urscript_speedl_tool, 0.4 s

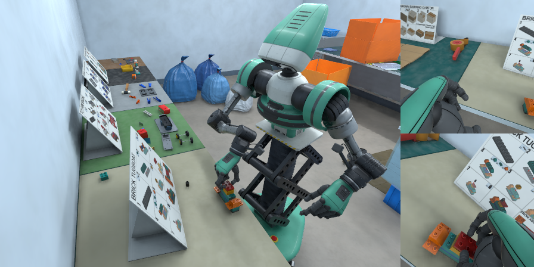R 111 679 722, 9 99 -12, -87 2 -49, 16, tips 17 25 107, 18 66 108, 6 45 63, -10 43 56, -22 42 51. L 339 600 552, -51 80 32, 54 0 84, 33, tips 15 -14 125, 15 -80 125, 7 -44 74, -10 -40 66, -21 -40 59. Base. Camera 754, 0 51 86, 100 0 0

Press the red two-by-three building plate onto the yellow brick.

speedl(in_tool([0.004, 0.003, 0.009, 0.00, 0.00, 0.00]), a=5) # right
rq_move(253) # right
set_thumb([0.000, 0.000, 0.000]) # right
set_index([0.000, 0.000, 0.000]) # right
set_middle([0.000, 0.000, 0.000]) # right
set_ring([0.000, 0.000, 0.000]) # right
set_little([0.000, 0.000, 0.000]) # right
speedl(in_tool([0.000, 0.000, 0.000, 0.00, 0.00, 0.00]), a=5) # left
rq_move(168) # left
set_thumb([0.000, 0.000, 0.000]) # left
set_index([0.000, 0.000, 0.000]) # left
set_middle([0.000, 0.000, 0.000]) # left
set_ring([0.000, 0.000, 0.000]) # left
set_little([0.000, 0.000, 0.000]) # left
set_base([0.000, 0.000, 0.000])
